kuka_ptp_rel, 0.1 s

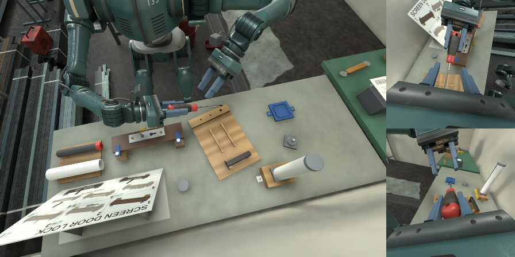R joints 67 10 -55 77 -66 62 -76, 480 141 240, -20 93 -30, 88 31 37, 33. L joints 96 82 -78 125 -73 53 -37, 437 221 269, 50 -60 -63, -87 -32 -38, 50. Torso joints 321. Base. Camera 765 180 740, -39 -1 -92, 5 100 -3

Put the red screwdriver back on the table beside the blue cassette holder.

R: PTP_REL {A1 -0.21, A2 0.12, A3 0.06, A4 0.19, A5 0.01, A6 -0.17, A7 -0.13}
R: GRIP(0.2)
L: PTP_REL {A1 0.01, A2 -0.05, A3 -0.01, A4 -0.01, A5 -0.04, A6 0.01, A7 0.04}
